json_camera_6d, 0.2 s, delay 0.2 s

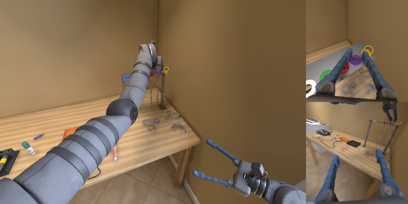R 199 220 520, -78 -26 57, 55 -71 43, 124. L 34 -226 852, 24 1 97, 95 18 -24, 33. Camera 702, 0 -81 -59
{"right": {"position": [0.199, 0.220, 0.520], "rotation": [-0.296, -0.650, -0.700, 0.555, -0.714, 0.428], "gripper": 0.124}, "left": {"position": [0.034, -0.226, 0.852], "rotation": [0.173, -0.984, -0.036, 0.954, 0.177, -0.242], "gripper": 0.033}}

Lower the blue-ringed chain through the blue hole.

{"right": {"position": [0.199, 0.220, 0.520], "rotation": [-0.296, -0.650, -0.700, 0.555, -0.714, 0.427], "gripper": 0.124}, "left": {"position": [0.034, -0.226, 0.852], "rotation": [0.173, -0.984, -0.039, 0.954, 0.177, -0.242], "gripper": 0.042}}
